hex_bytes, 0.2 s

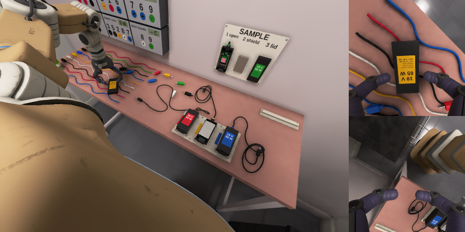R 359 318 -27, 0 100 0, -100 0 4, 27, tips 0 -22 130, 0 21 130. L -335 493 579, 0 100 0, -98 0 -19, 55, tips 0 36 135, 0 -35 135. Base. Head 42 54. Camera 525, 0 81 59, 100 0 0

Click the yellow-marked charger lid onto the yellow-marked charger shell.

800800800800800800C9780080080080080080080B7F4859800800800907800800800800800800800800800800800
